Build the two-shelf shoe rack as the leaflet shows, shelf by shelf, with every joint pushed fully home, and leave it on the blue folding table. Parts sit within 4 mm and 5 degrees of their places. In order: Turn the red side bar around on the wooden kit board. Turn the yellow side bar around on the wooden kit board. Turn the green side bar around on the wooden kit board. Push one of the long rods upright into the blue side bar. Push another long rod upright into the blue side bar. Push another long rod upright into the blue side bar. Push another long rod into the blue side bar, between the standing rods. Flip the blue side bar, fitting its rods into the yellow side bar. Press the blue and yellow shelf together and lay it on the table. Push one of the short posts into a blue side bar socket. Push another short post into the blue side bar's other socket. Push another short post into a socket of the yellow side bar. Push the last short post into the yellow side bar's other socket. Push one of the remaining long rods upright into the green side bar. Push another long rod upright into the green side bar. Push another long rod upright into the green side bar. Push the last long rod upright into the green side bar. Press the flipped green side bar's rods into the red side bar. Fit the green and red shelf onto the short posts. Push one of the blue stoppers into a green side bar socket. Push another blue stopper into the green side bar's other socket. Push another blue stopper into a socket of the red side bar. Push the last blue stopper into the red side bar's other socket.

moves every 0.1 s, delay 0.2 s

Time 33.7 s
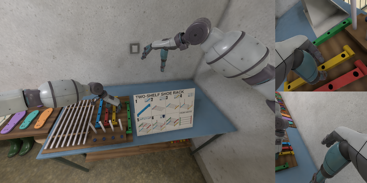C543 R523567384478596517424472559119t521486652i530630654m506630655e642566301 L452658365487599499402487487027t522465653i530416655m506418655e360560292 E493543

L538485484500500496500i500501499
L543491482500499495500t500501500
L543494482500499496500e510499510
L539499483500500496500e511501511
L533503487501500496500
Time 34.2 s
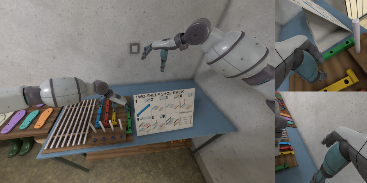C543 R523567384478596517424472559119t521486652i530630654m506630655e642566301 L471651357493600499401492486028t521466653i530418654m506418654e363558295 E493544

L520509491
L509508496
hold
hold
hold
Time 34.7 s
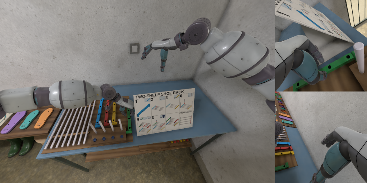C543 R523567384478596517424472559119t521486652i530630654m506630655e642566301 L481653353496600500401496486028t521466653i530418654m506418654e367561298 E493543

L500501500
hold
hold
L500504499
L501509498
